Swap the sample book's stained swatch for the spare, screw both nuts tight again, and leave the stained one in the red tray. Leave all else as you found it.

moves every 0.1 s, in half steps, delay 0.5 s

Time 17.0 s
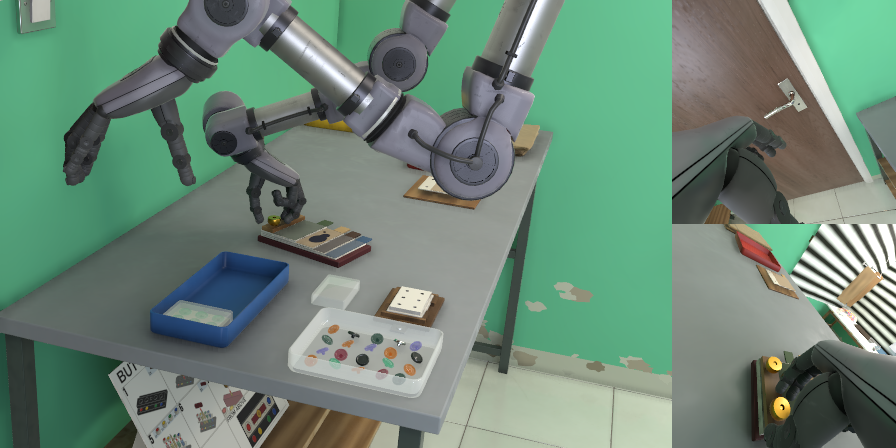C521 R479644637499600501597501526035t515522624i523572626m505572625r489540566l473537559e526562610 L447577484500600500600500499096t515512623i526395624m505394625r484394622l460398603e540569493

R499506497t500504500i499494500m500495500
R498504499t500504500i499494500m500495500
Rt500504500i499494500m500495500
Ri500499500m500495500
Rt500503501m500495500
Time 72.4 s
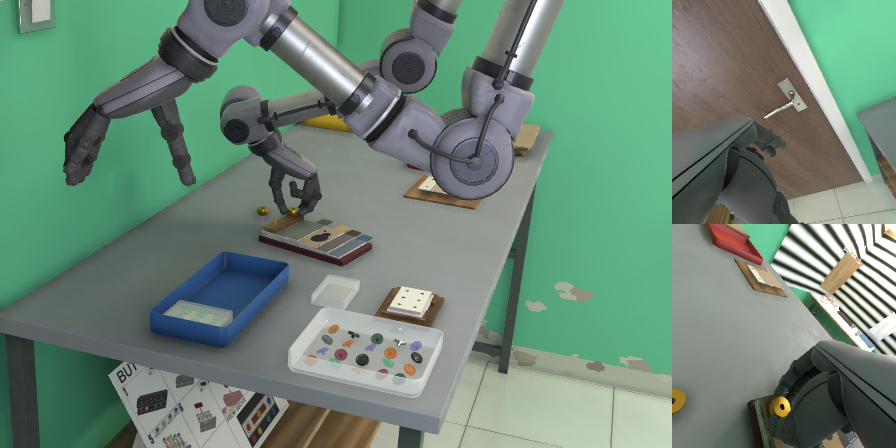C521 R488644649500600499593500537018t516530624i522564625m505563625r489540562l473537556e537567616 L447577484500600500600500499096t515512623i526395624m505394625r484394622l460398603e540568493

R503500499501384503500t500512496r500501498l500501498
R503500499499384502500r500501499
R503500499499384502500
R503500499499386502500i499493498r500501499l500501499
R504498500499390502500
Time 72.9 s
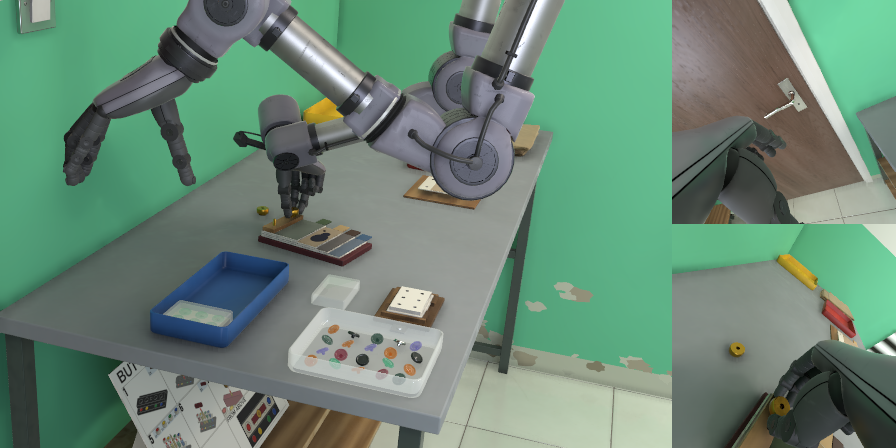C521 R488644649501600499518501598017t516531624i522564625m505563625r488541558l473538553e562572610 L447577484500600500600500499096t515512623i526395624m505394625r484394622l460398603e540568493

R504498500498392504500
R504500502498402504500
R502498501499404502500
R502498501499406502500
R501500503498404499500
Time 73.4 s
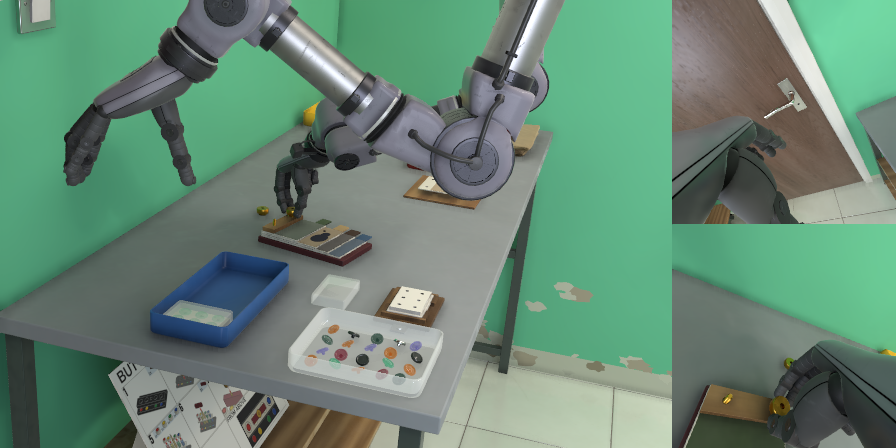C521 R488644648502600500424501565017t516531624i522564625m505563625r488542556l473539551e583569621 L447577484500600500600500499096t515512623i526395624m505394625r484394622l460398603e540568493

R501500503498398499500
R502498501498394499500
R504498502496388498500
R503498504496384498500
R501498503496384498500t499511497l500501500
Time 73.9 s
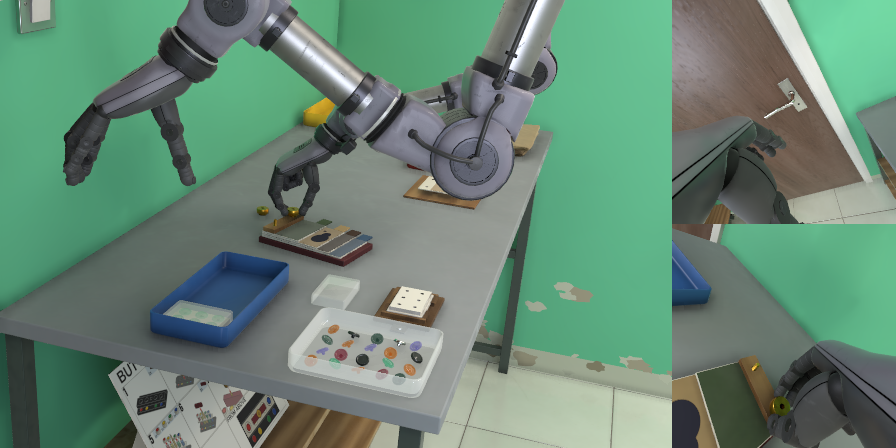C521 R488644649500600501402500482017t516531624i522564625m505563625r488542556l472539551e584564642 L447577484500600500600500499096t515512623i526395624m505394625r484394622l460398603e540568493

R501498503498386499500
R500498500498386499500
R499498502499384497500
R499498502499384497500
R500498500501384498500
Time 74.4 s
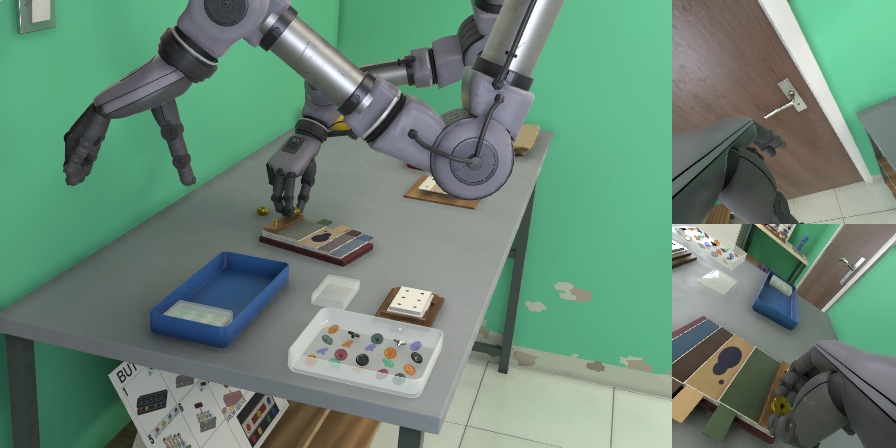C521 R489644649500600501460501408017t516531624i522564625m505563625r488542556l472539551e563562652 L447577484500600500600500499096t515512623i526395624m505394625r484394622l460398603e540569493

R500498500501388498500
R498498499502396496500
R498498499502438496500
R501498498503476499500
R502498501503496499500t501510498i500496499m500495498
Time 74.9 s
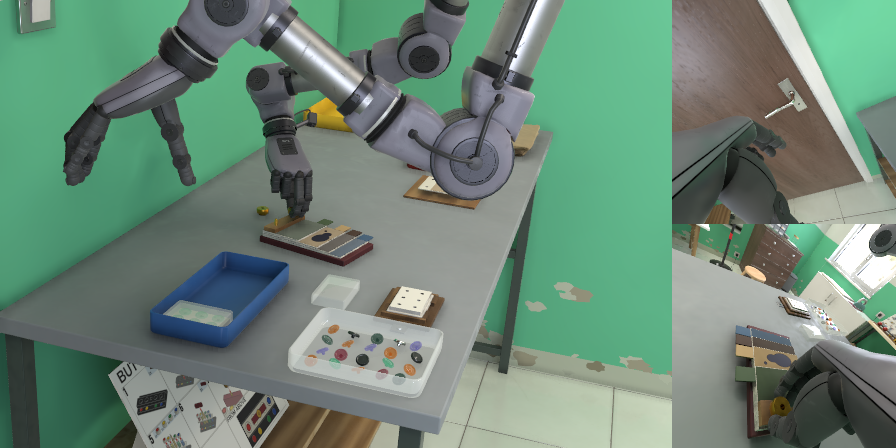C521 R489644650499600499558500419017t514531624i522563625m505563625r488542556l472540551e536562638 L447577484500600500600500499096t515512623i526395624m505394625r484394622l460398603e540569493

Rt501508498i500497499m500496498
hold
Rt501506498i500497499m500497498
R499498502500502500500t500502500i500499500m500499500
R499498502500506500500t500499500i500500501m500500501
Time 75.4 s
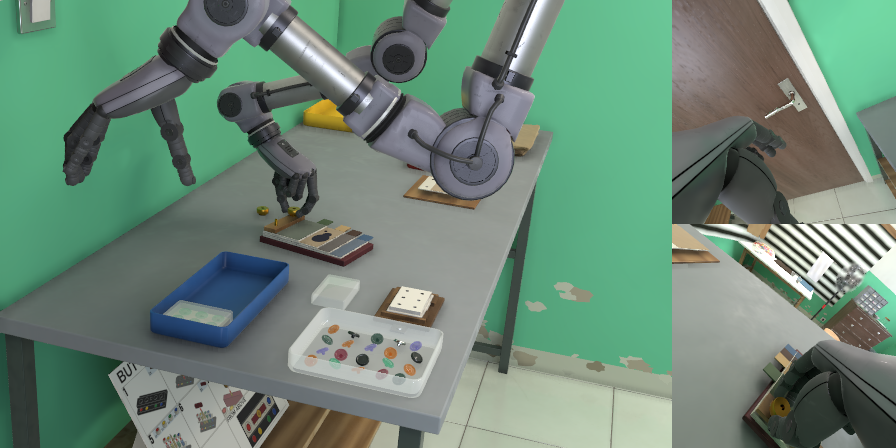C521 R489644649500600499594500465017t514530624i522563625m505562625r488542556l472540551e531563629 L447577484500600500600500499096t515512623i526395624m505394625r484394622l460398603e540568493

R499498502500520500500i500501500m500501500
R500498500500538500500t500499500
R500498500500570500500t500499500i500501499m500501499
R500500500500596500500t500497500i500503500m500503500
R502500501500608500500t500493500i501507500m500508500r500499503l500499503
R503500499497612501500t500494500i501508500m500507500r500499505l500499504
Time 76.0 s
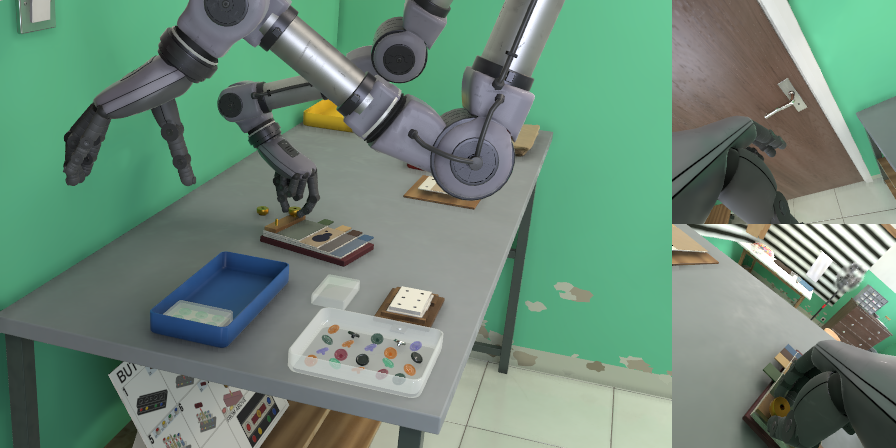C521 R489644649500600500592500462020t515529624i522565626m505564626r488542556l472540551e531563630 L447577484500600500600500499096t515512623i526395624m505394625r484394622l460398603e540568493

R503500499497612501500i500504500m500504500r500500506l500499504
R503500499499610502500r500499506l500499504
R503500499499610502500r500499505l500499504
R504500497498610504500i500499500r500498504l500499504
R501500498498610504500
